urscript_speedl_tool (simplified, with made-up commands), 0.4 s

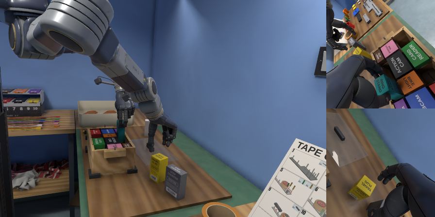R 9 297 730, 0 100 0, 64 0 77, 64, tips 15 7 124, 24 86 125, 7 86 125, -10 40 66, -22 39 60. L -166 287 936, -2 99 14, -40 -13 91, 35, tips 15 -21 124, 23 -70 126, 7 -71 125, -10 -43 56, -22 -42 51. Base. Camera 462, 2 22 98, 100 -8 0

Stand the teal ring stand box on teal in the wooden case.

right: speedl(in_tool([0.000, 0.000, 0.000, 0.00, 0.00, 0.00]), a=5)
right: rq_move(84)
right: set_thumb([0.000, 0.000, 0.000])
right: set_index([0.000, 0.000, 0.000])
right: set_middle([0.000, 0.000, 0.000])
right: set_ring([0.000, 0.000, 0.000])
right: set_little([0.000, 0.000, 0.000])
left: speedl(in_tool([0.000, -0.003, 0.015, 0.04, 0.01, 0.00]), a=5)
left: rq_move(200)
left: set_thumb([0.000, 0.000, 0.000])
left: set_index([0.000, 0.000, 0.000])
left: set_middle([0.000, 0.000, 0.000])
left: set_ring([0.000, 0.000, 0.000])
left: set_little([0.000, 0.000, 0.000])
set_base([0.000, 0.000, 0.000])
